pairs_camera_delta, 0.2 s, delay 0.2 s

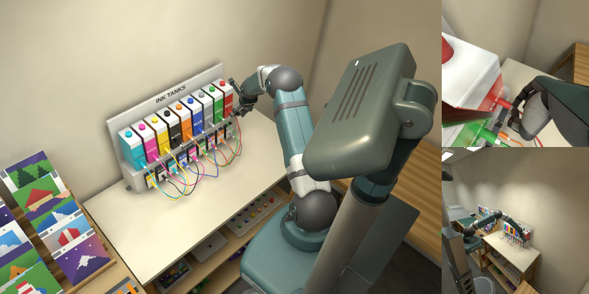R 54 -131 1543, -60 53 60, 66 -10 75, 0, tips 15 36 106, 19 51 108, 7 44 65. Base. Camera 1197, 1 -68 -74

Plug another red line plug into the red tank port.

position x=-6 y=-8 z=+0 rotation rx=+0.7 ry=-0.3 rz=+0.2 thumb thumb_x=+4 thumb_y=+12 thumb_z=-6 index index_x=+3 index_y=-13 index_z=-9 middle middle_x=+0 middle_y=+0 middle_z=+0 | base forward=+0 left=+0 turn_left=+0.0
